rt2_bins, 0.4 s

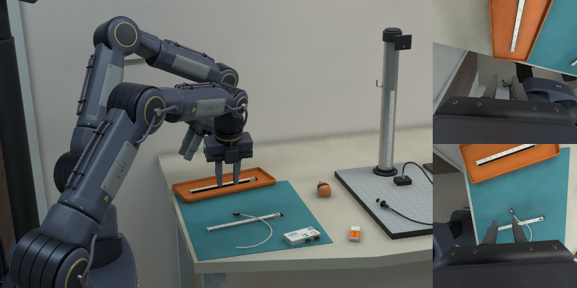R 389 300 109, -3 21 -98, 98 17 0, 30. L 283 470 115, -47 -19 -86, 38 -93 0, 30. Camera 359 -1314 830, 0 93 -36, 100 -2 -4

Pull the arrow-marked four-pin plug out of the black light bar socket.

0 119 122 148 128 128 128 186 120 134 148 128 128 128 186
